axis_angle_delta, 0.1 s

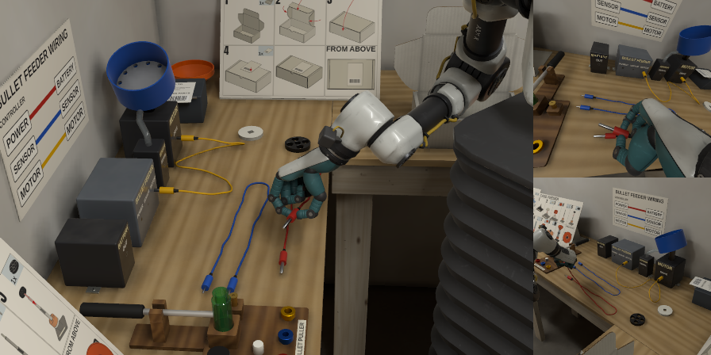R 270 -346 87, 30 20 -93, 41 -91 -7, 1, tips 18 34 106, 19 57 108, 7 44 64, -10 41 57, -22 41 52. Base. Camera 883 451 809, -49 -69 -53, -80 59 -4

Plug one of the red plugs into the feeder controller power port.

position: 2.1 -2.8 0.4; rotation: 0.16 0.02 -0.99 9.6; gripper: 0.1; thumb: 0.1 0.8 -0.4; index: 0.2 -0.9 -0.5; middle: 0.0 0.1 0.0; ring: -0.1 0.1 -0.1; little: 0.0 0.1 -0.1
